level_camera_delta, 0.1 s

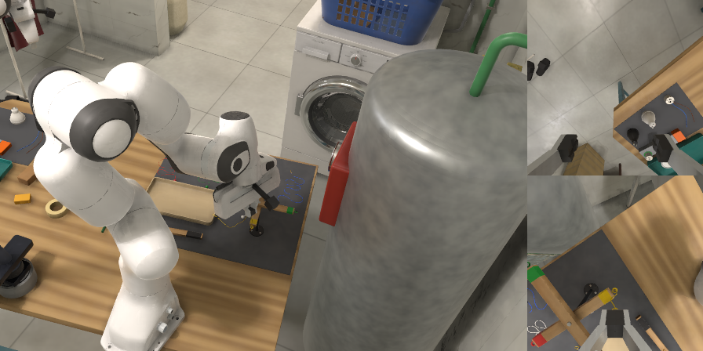R 40 1042 879, 19 96 -23, -73 -2 -68, 0. L -735 991 1563, 4 100 5, 55 2 -83, 80. Camera 1218, 5 72 70, 100 -7 0

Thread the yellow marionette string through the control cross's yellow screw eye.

R499508501500500500500 L500500500
